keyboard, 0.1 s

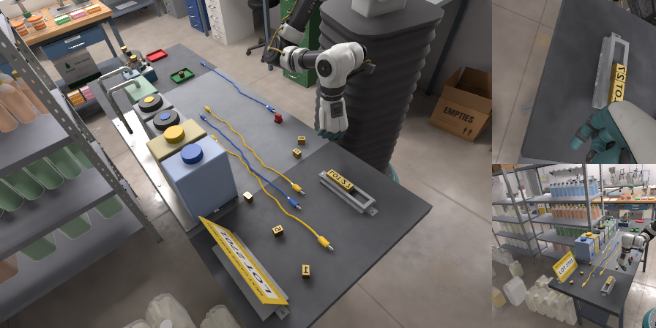R 174 600 651, -15 88 45, 20 47 -86, 24, tips 15 19 124, 16 74 125, 6 43 74, -10 41 66, -22 39 59. Base. Camera 685, -10 74 67, 99 14 0

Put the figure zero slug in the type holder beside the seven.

> w2 k1 e6 j1
